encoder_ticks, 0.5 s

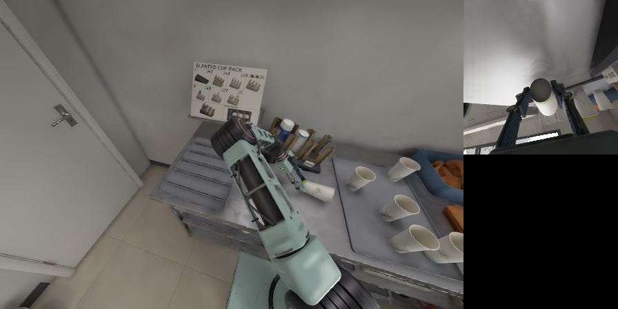R joints -48 70 -48 91 5 56 -63, 499 -55 908, -17 -71 -68, 97 -25 2, 52. Torso joints 434. Base. Head 17 47. Camera -3 158 1570, 65 20 -73, 29 -96 0
1504,2845,1505,3081,2103,2689,1326,52,434,0,0,2048,2241,2582

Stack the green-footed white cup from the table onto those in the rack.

1578,2643,1456,3077,2213,2712,1329,50,434,0,0,2048,2241,2582
